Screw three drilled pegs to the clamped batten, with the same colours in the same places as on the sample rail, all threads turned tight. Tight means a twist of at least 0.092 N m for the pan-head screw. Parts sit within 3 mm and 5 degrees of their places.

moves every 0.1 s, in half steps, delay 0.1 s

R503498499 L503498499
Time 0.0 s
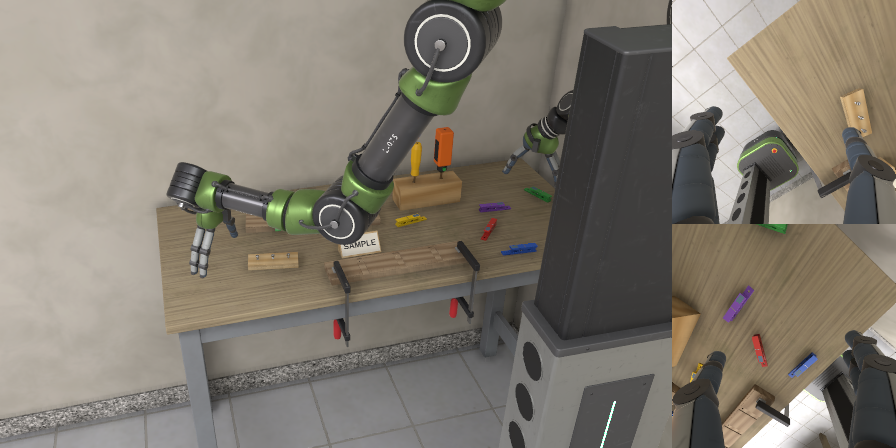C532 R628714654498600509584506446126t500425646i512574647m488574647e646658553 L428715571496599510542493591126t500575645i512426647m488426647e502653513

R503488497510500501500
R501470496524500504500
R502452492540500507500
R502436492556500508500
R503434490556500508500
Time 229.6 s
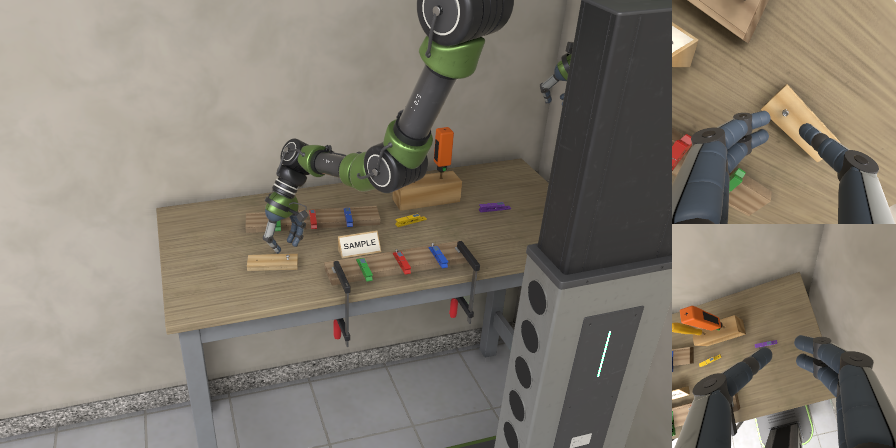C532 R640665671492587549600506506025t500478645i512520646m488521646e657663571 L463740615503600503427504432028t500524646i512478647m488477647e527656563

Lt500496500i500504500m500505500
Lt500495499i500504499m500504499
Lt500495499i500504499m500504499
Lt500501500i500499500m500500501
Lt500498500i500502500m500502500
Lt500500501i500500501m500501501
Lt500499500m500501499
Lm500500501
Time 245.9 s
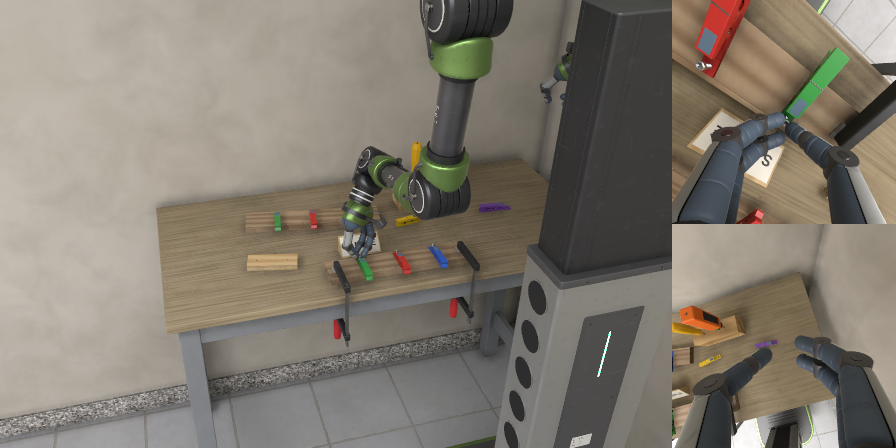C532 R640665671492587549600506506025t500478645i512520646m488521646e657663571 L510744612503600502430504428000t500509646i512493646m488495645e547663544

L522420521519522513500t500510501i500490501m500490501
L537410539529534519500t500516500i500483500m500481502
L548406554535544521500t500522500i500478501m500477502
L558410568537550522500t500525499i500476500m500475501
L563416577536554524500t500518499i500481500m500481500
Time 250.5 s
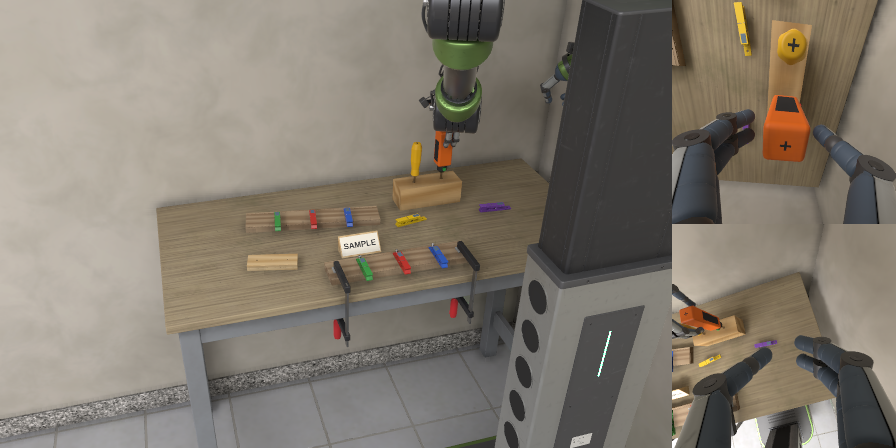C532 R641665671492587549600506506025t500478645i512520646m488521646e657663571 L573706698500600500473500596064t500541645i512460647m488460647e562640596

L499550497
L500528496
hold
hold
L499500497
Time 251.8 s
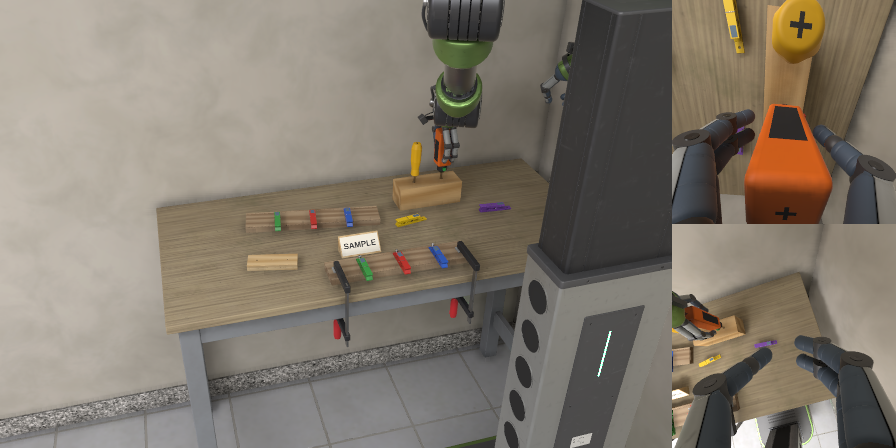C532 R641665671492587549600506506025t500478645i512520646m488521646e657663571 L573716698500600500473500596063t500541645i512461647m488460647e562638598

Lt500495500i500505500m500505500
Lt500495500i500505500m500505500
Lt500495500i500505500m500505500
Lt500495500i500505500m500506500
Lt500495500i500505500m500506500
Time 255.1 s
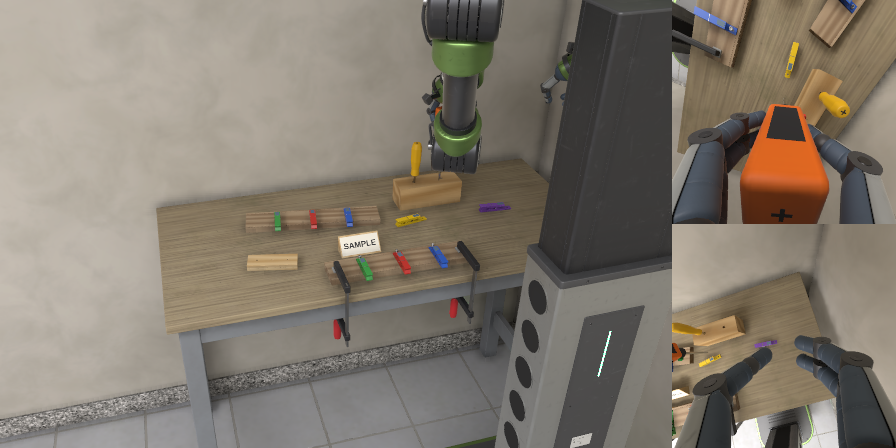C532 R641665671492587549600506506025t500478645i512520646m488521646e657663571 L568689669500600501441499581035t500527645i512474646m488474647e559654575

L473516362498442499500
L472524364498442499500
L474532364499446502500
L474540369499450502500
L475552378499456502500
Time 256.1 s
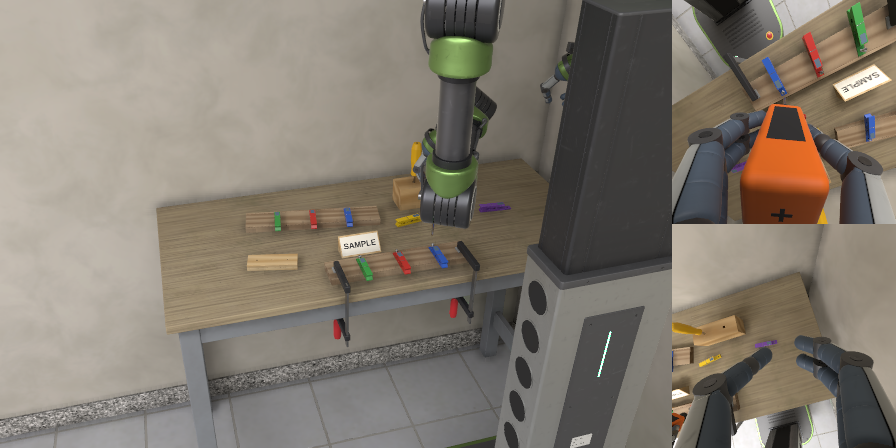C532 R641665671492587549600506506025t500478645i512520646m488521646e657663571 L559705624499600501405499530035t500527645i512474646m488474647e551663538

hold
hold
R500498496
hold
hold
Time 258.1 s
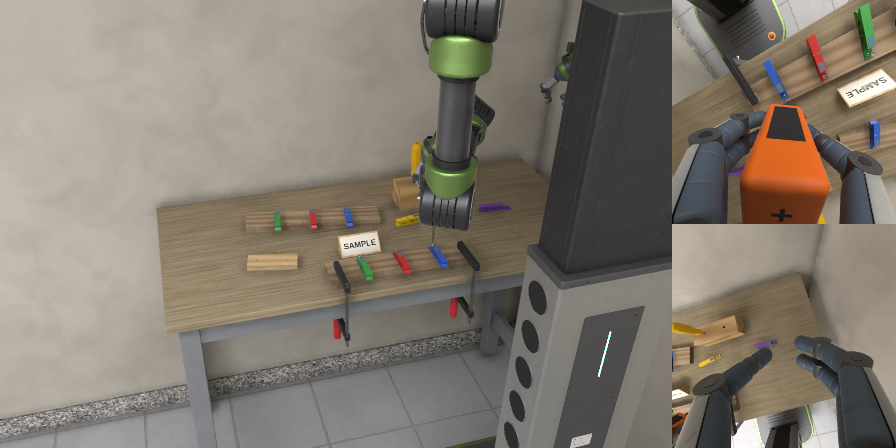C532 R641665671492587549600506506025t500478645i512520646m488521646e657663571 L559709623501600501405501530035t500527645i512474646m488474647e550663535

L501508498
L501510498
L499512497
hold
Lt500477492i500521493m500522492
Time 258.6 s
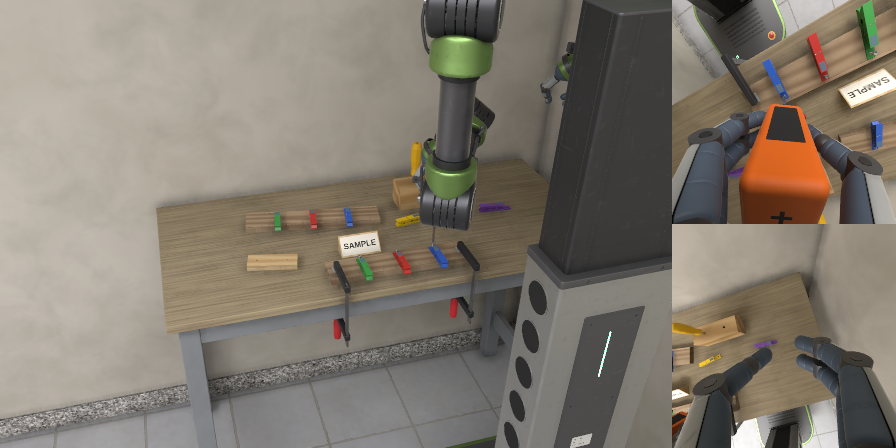C532 R641665671492587549600506506025t500478645i512520646m488521646e657663571 L559710623501600501405500530035t500526644i512474646m488474647e550663535

L499512497
hold
hold
hold
hold
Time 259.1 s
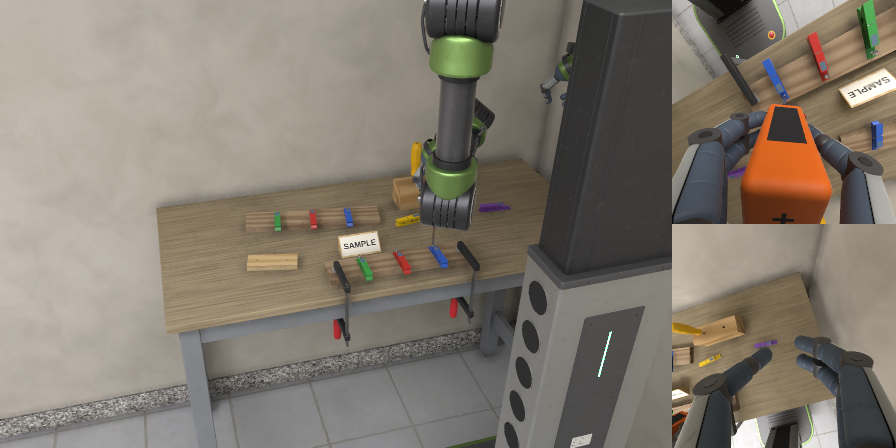C532 R641665671492587549600506506025t500478645i512520646m488521646e657663571 L559710623501600501405500530035t500527644i512474646m488474646e550663535

hold
hold
hold
L500508496
hold
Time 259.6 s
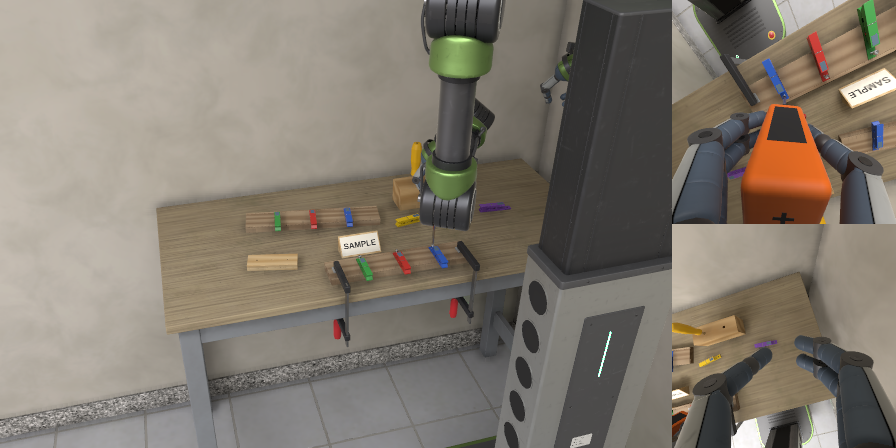C532 R641665671492587549600506506025t500478645i512520646m488521646e657663571 L559711623501600501405500530035t500527644i512474646m488474646e550663535

L500508496
hold
hold
hold
hold
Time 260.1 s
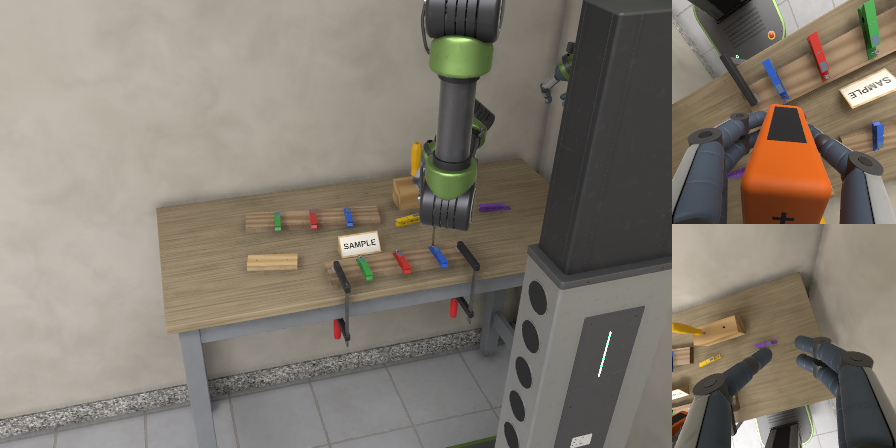C532 R641665671492587549600506506025t500478645i512520646m488521646e657663571 L559711623501600501405500530035t500527644i512474646m488474646e550663535

hold
hold
hold
hold
hold
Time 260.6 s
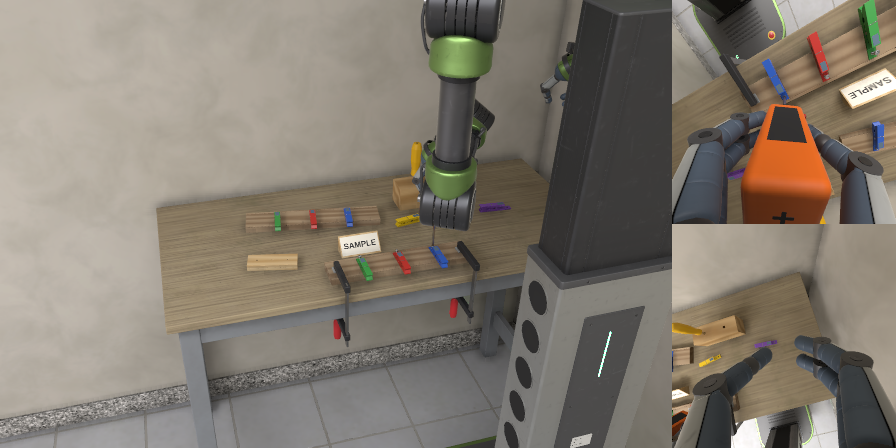C532 R641665671492587549600506506025t500478645i512520646m488521646e657663571 L559711623501600501405500530035t500527644i512474646m488474646e550663535

hold
hold
L499506497
hold
hold
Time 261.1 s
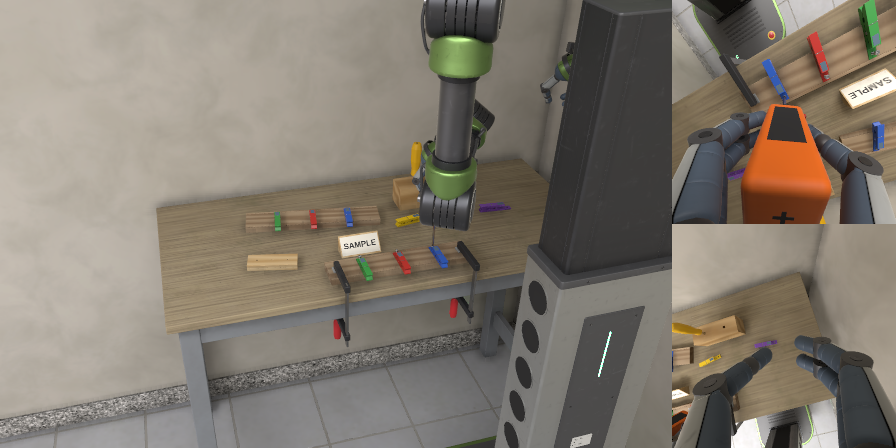C532 R641665671492587549600506506025t500478645i512520646m488521646e657663571 L559711623501600501405500530035t500527644i512474646m488474646e550663535

L500506496
hold
hold
L499506497
hold
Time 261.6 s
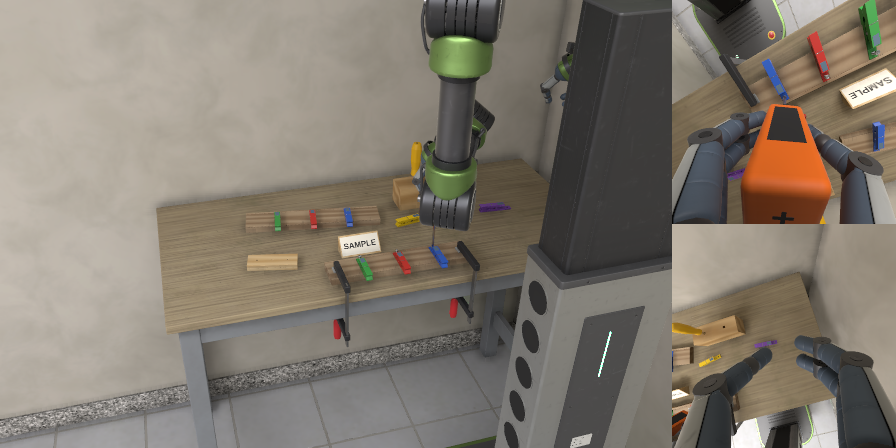C532 R641665671492587549600506506025t500478645i512520646m488521646e657663571 L559712623501600501405500530035t500527644i512474646m488474646e550663535

L499508497
hold
hold
hold
hold
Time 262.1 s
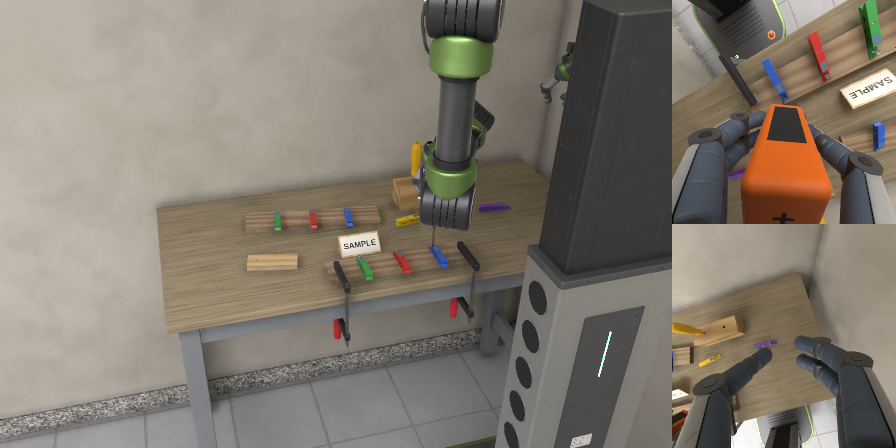C532 R641665671492587549600506506025t500478645i512520646m488521646e657663571 L559712623501600501405500530035t500527644i512474646m488474646e550663535

L498508495
hold
hold
L500508496
hold
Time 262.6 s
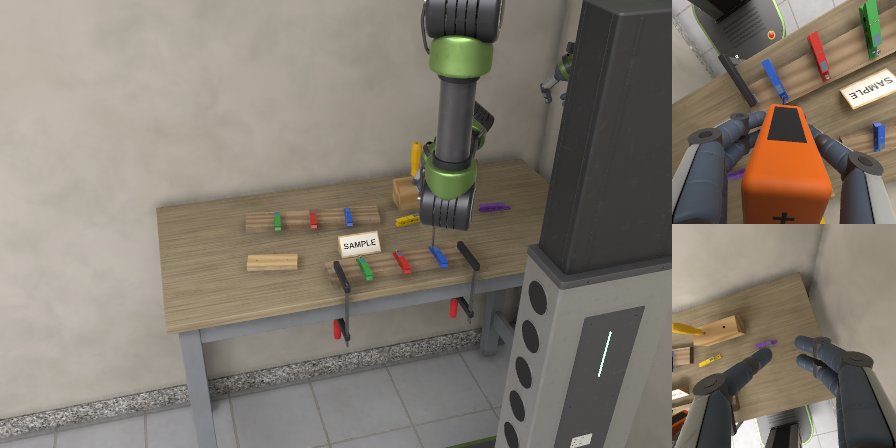C532 R641665671492587549600506506025t500478645i512520646m488521646e657663571 L559712623501600501405500530035t500527644i512474646m488474646e550663535

hold
hold
L499508497
hold
hold
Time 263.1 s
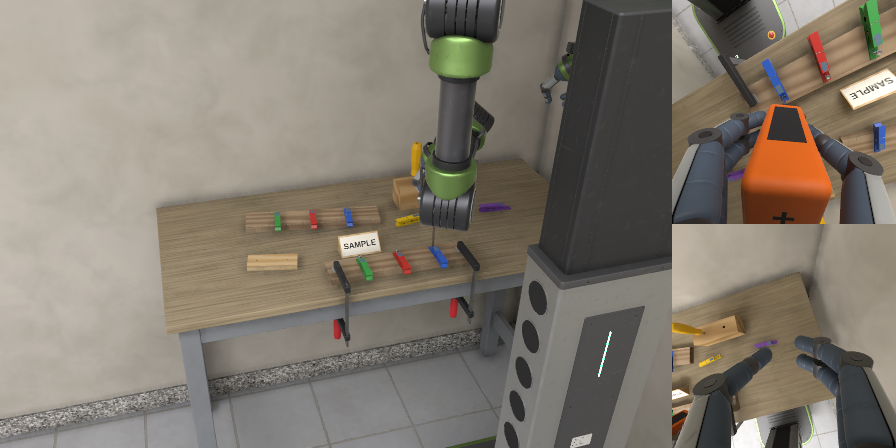C532 R641665671492587549600506506025t500478645i512520646m488521646e657663571 L559712623501600501405500530035t500527644i512474646m488474646e550663535

L500508496
hold
hold
hold
L499508497
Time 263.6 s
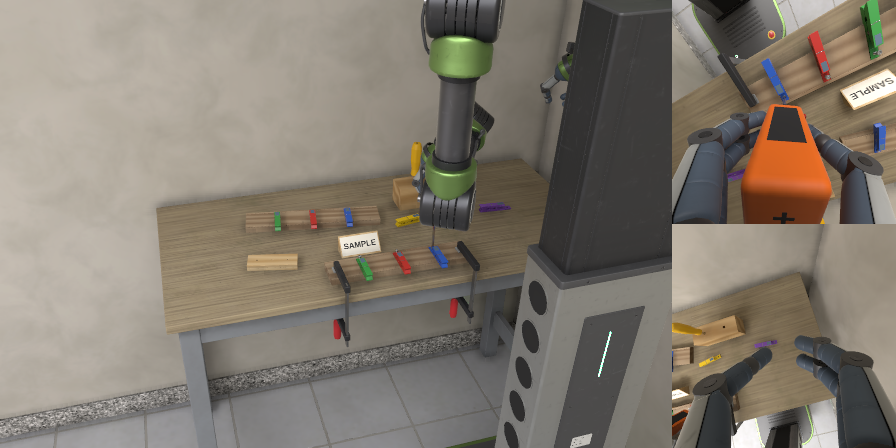C532 R641665671492587549600506506025t500478645i512520646m488521646e657663571 L559713623501600501404500529035t500527644i512474646m488474646e550663535

hold
hold
hold
L500508496
hold
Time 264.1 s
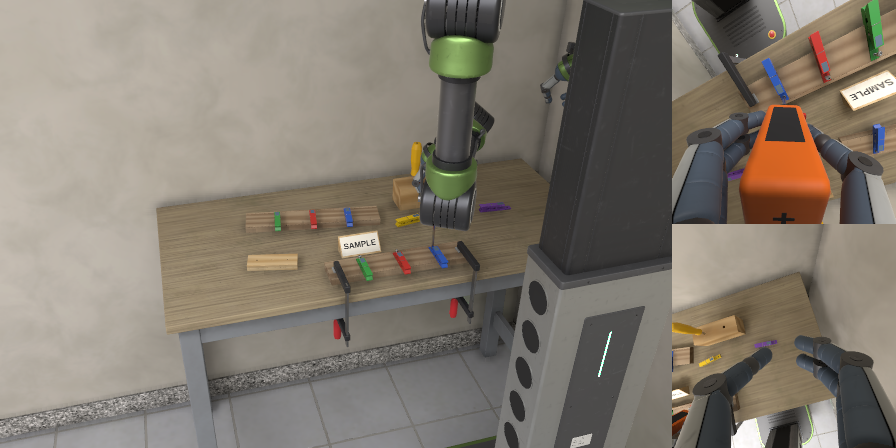C532 R641665671492587549600506506025t500478645i512520646m488521646e657663571 L559713623501600501404500528035t500527644i512474646m488475646e550663536

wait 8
L500506496
L500502496
L500500496500502500500
L500496496500500500500
L500482496
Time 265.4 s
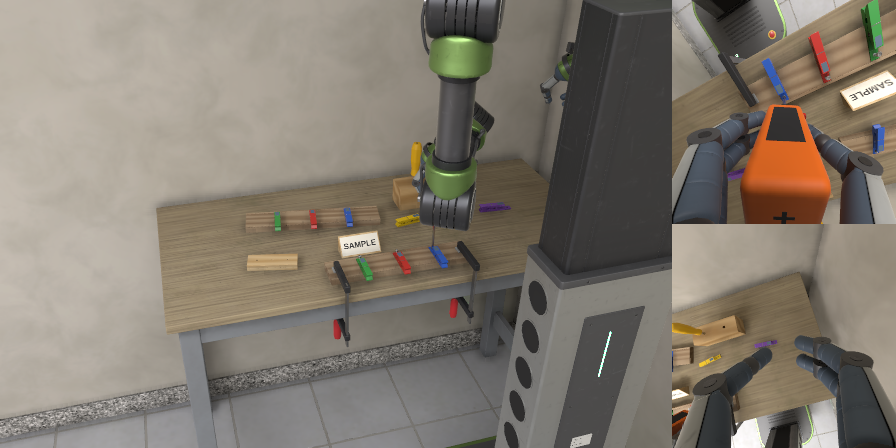C532 R641665671492587549600506506025t500478645i512520646m488521646e657663571 L559713623501600501404500528035t500527644i512474646m488475646e550663535

L497464497
L481448493
L459434489t500475490m500520493
L429442478
L405466473502504501500
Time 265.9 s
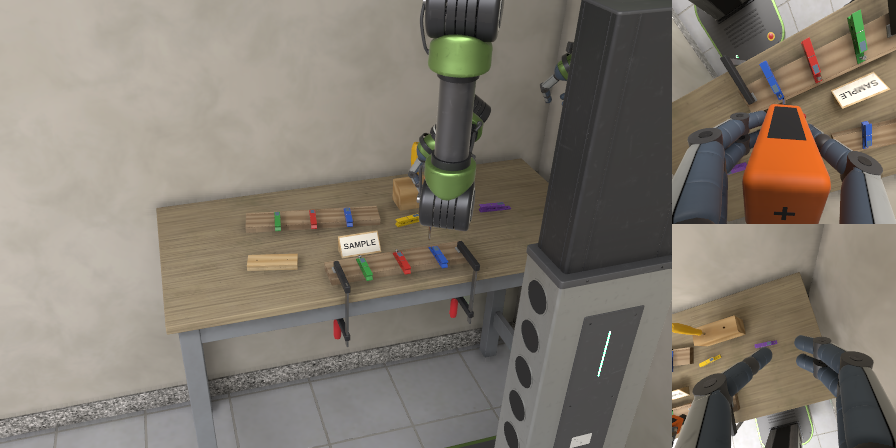C532 R641665671492587549600506506025t500478645i512520646m488521646e657663571 L555705622501600501404500528035t500527645i512474646m488474646e550663535

L395490474
L402510476
L432524483
L464528489
L486520493
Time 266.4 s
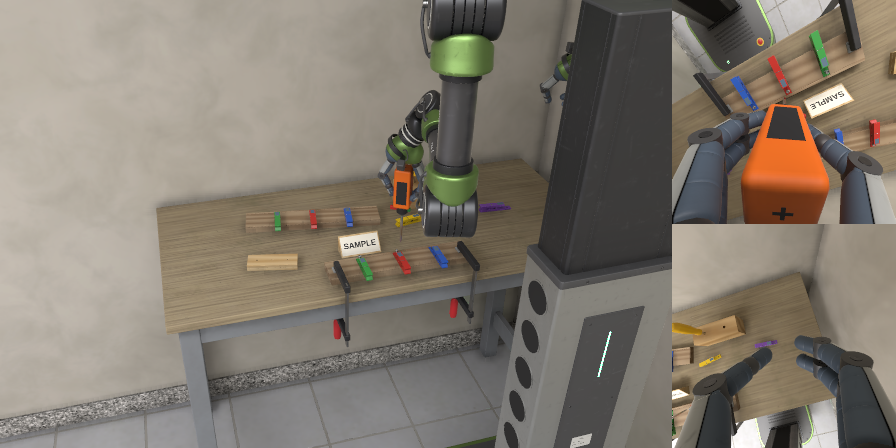C532 R640665671492587549600506506025t500478645i512520646m488521646e657663571 L536705618501600501404501529035t500527645i512474646m488474646e550663527

hold
L501502498
hold
hold
hold
hold
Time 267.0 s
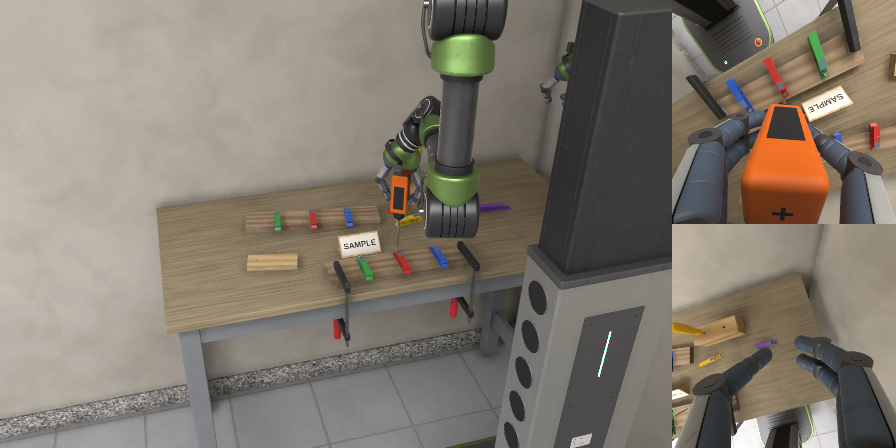C532 R640665671492587549600506506025t500478645i512520646m488521646e657663571 L535707618500600501404500529035t500527644i512474646m488474646e550663526

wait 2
L496496494
L495498492498500499500
L495500492
L498504493
L500506496
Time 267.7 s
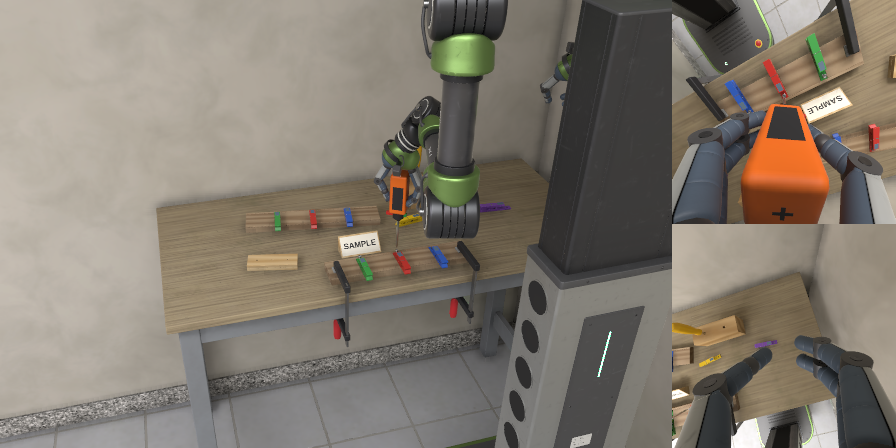C532 R640665671492587549600506506025t500478645i512520646m488521646e657663571 L535708617501600501404500529035t500527644i512474646m488474646e550663526

L499508497
L501508498
L501510498
L501510498
L499510497
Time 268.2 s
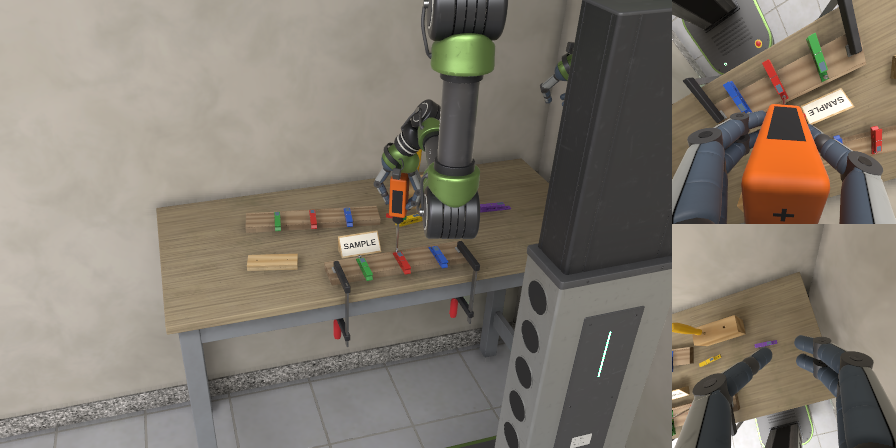C532 R641665671492587549600506506025t500478645i512520646m488521646e657663571 L535710617501600501404501529035t500527644i512474646m488474646e550663525

L500512496
hold
hold
hold
hold
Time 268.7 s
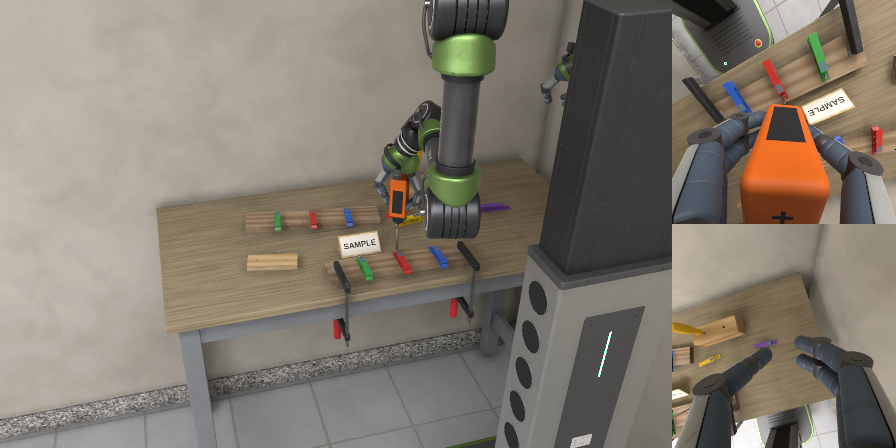C532 R641665671492587549600506506025t500478645i512520646m488521646e657663571 L535710617501600501404500529035t500527644i512474646m488474646e550663525

hold
hold
hold
L499508497
hold
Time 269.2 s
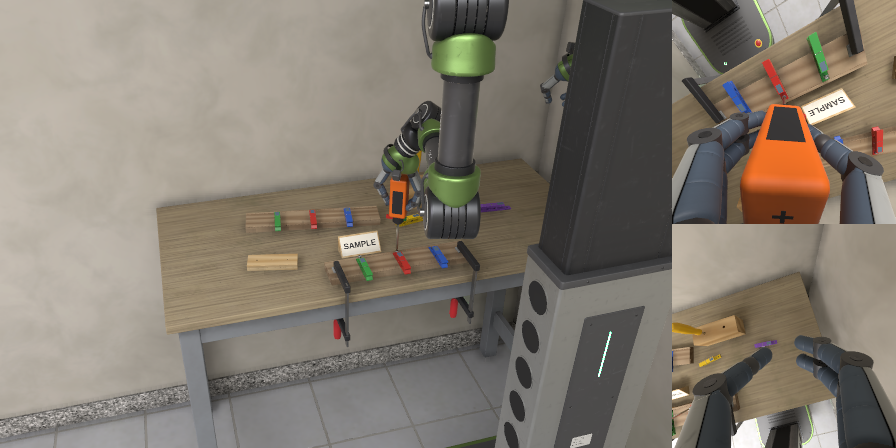C532 R641665671492587549600506506025t500478645i512520646m488521646e657663571 L535710617501600501404501529035t500527644i512474646m488474646e550663525

L499508497
hold
hold
hold
hold
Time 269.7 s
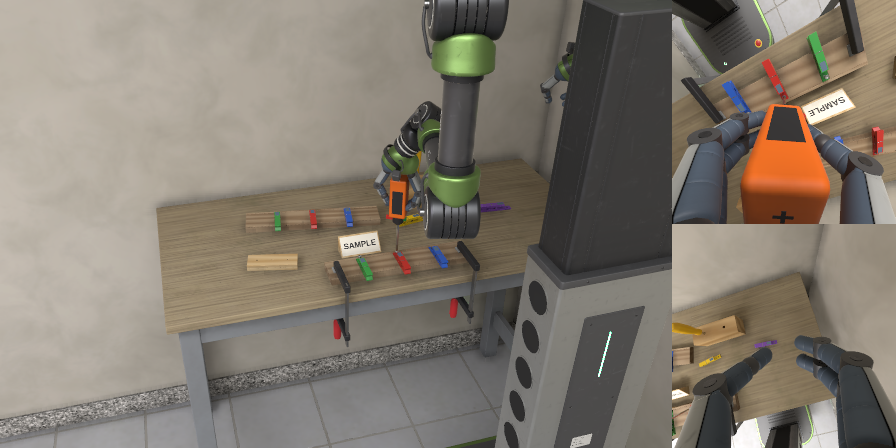C532 R641665671492587549600506506025t500478645i512520646m488521646e657663571 L535711617501600501404501529035t500527644i512474646m488474646e550663525

hold
L501506496
hold
L500506496
hold
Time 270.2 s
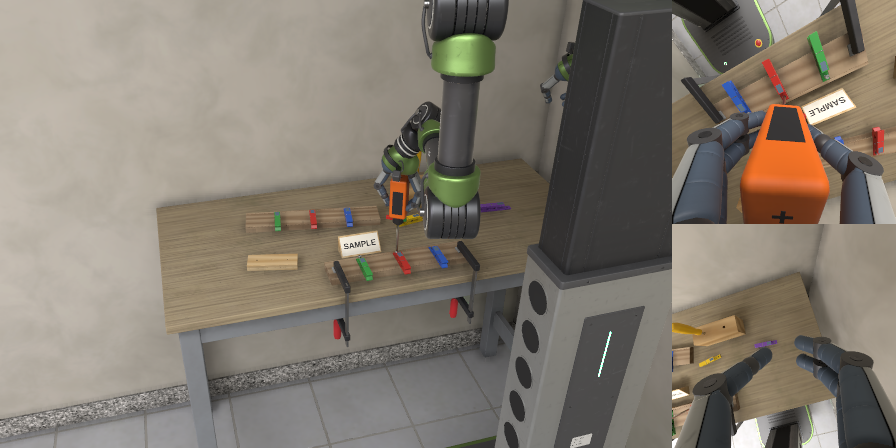C532 R641665671492587549600506506025t500478645i512520646m488521646e657663571 L535711617501600501404501529035t500527644i512474646m488474646e550663525

hold
hold
hold
hold
hold
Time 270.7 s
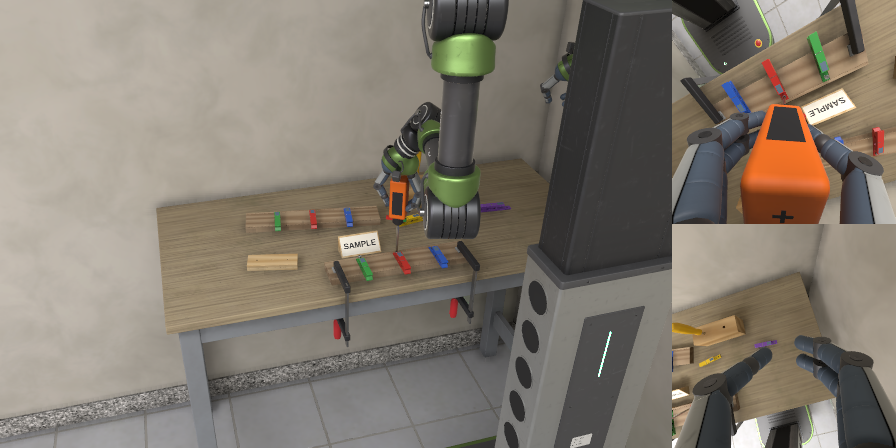C532 R641665671492587549600506506025t500478645i512520646m488521646e657663571 L535711617501600501404501529035t500527644i512474646m488474646e550663525

hold
hold
hold
hold
hold
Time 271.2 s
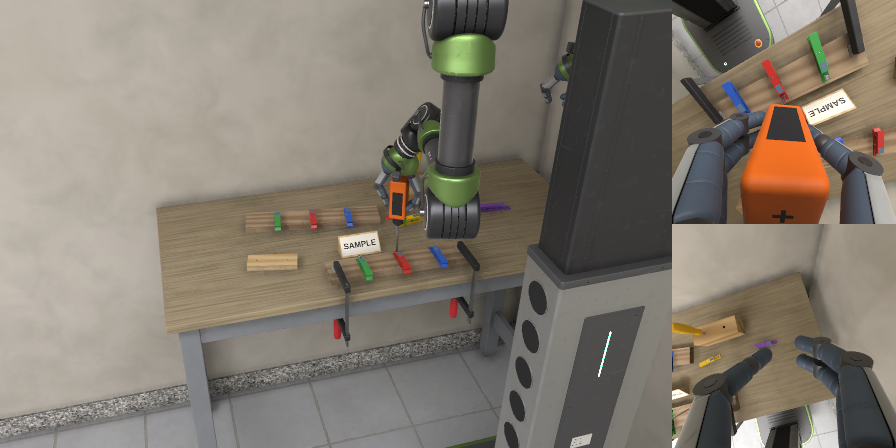C532 R641665671492587549600506506025t500478645i512520646m488521646e657663571 L535711617501600501404501529035t500527644i512474646m488474646e550663525

L501504498
L501506498
hold
hold
L500506496
